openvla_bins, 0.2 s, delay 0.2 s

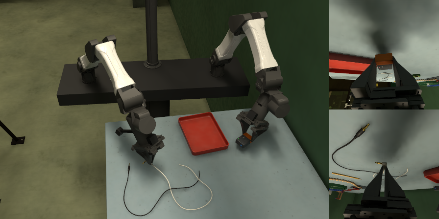R -54 184 1138, 39 87 31, 67 -50 55, 6. L 326 103 1234, -40 84 36, 64 54 -55, 39. Camera 944, 0 -75 -67

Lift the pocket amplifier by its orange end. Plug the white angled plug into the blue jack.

131 124 127 144 151 131 3 110 126 125 132 110 134 117
